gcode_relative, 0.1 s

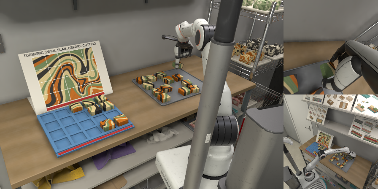R 814 -212 76, 0 0 -100, 84 -55 0, 44, tips 21 22 177, 21 111 178, 9 63 94, -14 59 84, -31 58 76. Base. Camera -507 507 724, 80 -29 -52, -32 -95 4

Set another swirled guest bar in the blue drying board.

G91 G1 X-12.4 Y19.7 Z4.9 A0.0 B0.0 C0.0 S28.1
